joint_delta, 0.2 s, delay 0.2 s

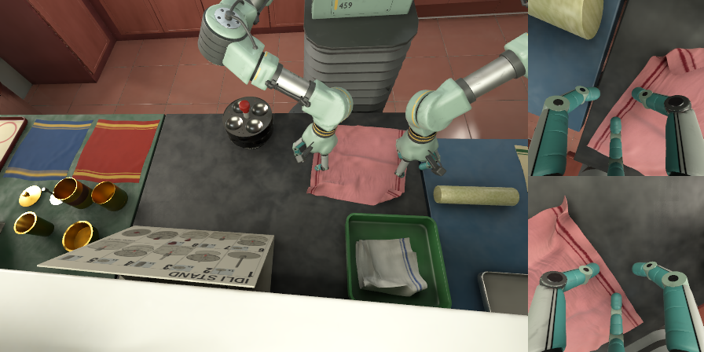R joints 100 21 -120 102 -110 83 29, 471 -121 17, -2 -14 -99, -91 -42 7, 55, tips 0 -36 146, 31 17 147, -30 18 146. L joints 106 21 -130 101 -104 73 15, 492 150 17, 2 14 -99, 78 -62 -7, 54, tips 0 35 147, 30 -18 146, -30 -18 146. Torso joints 257. Base. Camera 894 -147 751, -43 -14 -89, -9 99 -12

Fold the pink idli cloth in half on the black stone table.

R497495500495500500501484t500508500i492495499m506496500 L497495501498497500506486t500492500i493503500m505503500 B500500500
